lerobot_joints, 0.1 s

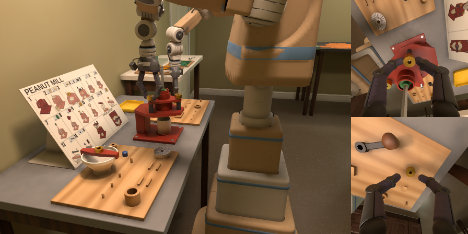R joints 95 40 -131 86 -51 5 -154, 407 -368 65, 1 0 -100, 35 -94 0, 39, tips 0 -28 146, 0 28 147. L joints 103 -1 -111 84 -70 14 -25, 393 67 186, 0 0 -100, 94 -34 0, 22, tips 0 20 146, 0 -19 146. Torso joints 522. Base. Camera 65 969 478, 23 -90 -37, -97 -24 -2
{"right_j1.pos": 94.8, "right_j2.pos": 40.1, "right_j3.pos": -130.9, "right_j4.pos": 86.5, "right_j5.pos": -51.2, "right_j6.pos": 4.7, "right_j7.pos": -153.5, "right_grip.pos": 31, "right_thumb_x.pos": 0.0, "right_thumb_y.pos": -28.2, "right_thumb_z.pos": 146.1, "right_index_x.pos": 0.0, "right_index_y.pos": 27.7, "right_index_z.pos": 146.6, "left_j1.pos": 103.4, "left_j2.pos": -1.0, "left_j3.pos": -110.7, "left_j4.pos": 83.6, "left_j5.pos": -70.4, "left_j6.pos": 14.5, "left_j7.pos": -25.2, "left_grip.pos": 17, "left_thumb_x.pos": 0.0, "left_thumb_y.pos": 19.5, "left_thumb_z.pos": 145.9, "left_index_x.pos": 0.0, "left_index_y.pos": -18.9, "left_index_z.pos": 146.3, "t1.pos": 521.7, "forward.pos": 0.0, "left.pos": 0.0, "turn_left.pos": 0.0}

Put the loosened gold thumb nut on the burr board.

{"right_j1.pos": 94.8, "right_j2.pos": 40.1, "right_j3.pos": -130.9, "right_j4.pos": 86.4, "right_j5.pos": -51.2, "right_j6.pos": 4.7, "right_j7.pos": -153.5, "right_grip.pos": 31, "right_thumb_x.pos": 0.0, "right_thumb_y.pos": -28.0, "right_thumb_z.pos": 146.1, "right_index_x.pos": 0.0, "right_index_y.pos": 28.7, "right_index_z.pos": 146.8, "left_j1.pos": 102.8, "left_j2.pos": -1.0, "left_j3.pos": -109.5, "left_j4.pos": 83.2, "left_j5.pos": -71.6, "left_j6.pos": 13.9, "left_j7.pos": 2.4, "left_grip.pos": 6, "left_thumb_x.pos": 0.0, "left_thumb_y.pos": 5.5, "left_thumb_z.pos": 140.8, "left_index_x.pos": 0.0, "left_index_y.pos": 1.4, "left_index_z.pos": 138.1, "t1.pos": 521.7, "forward.pos": 0.0, "left.pos": -0.1, "turn_left.pos": 0.0}
